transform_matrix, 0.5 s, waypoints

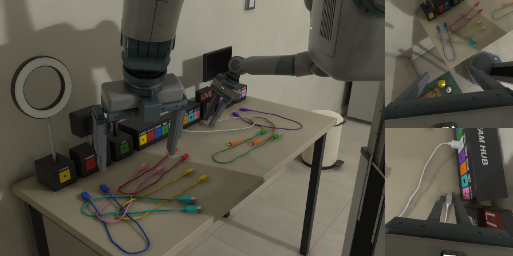R 337 -663 782, 45 6 -89, 59 -77 24, 33. L 506 187 1072, 15 -31 -94, -89 -45 0, 128. Base. Camera 397 848 1425, 1 -91 -41, -100 -1 0
right matrix: 0.677 0.585 0.446 0.337 0.631 -0.774 0.058 -0.663 0.379 0.242 -0.893 0.782; gripper: 0.033
left matrix: 0.420 -0.894 0.155 0.506 -0.840 -0.448 -0.306 0.187 0.343 -0.001 -0.939 1.072; gripper: 0.128
base: 0.000 0.000 0.000

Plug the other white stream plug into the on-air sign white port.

right matrix: 0.678 0.585 0.446 0.337 0.631 -0.774 0.057 -0.663 0.378 0.243 -0.893 0.781; gripper: 0.000
left matrix: 0.420 -0.894 0.155 0.506 -0.840 -0.448 -0.307 0.187 0.344 -0.001 -0.939 1.072
